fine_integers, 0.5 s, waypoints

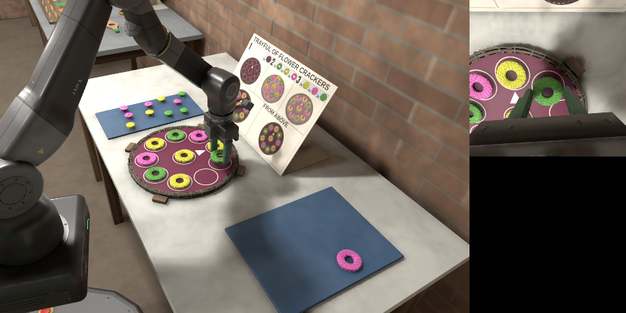R 545 224 50, 0 0 -100, 35 -94 0, 56. Base. Camera 331 -606 739, 23 74 -63, 96 -26 4
54482,22361,4989,-30882,-5504,9,5594,0,0,0

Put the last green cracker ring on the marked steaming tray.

54468,22278,3611,-30946,-5517,-73,5510,-2,15,0
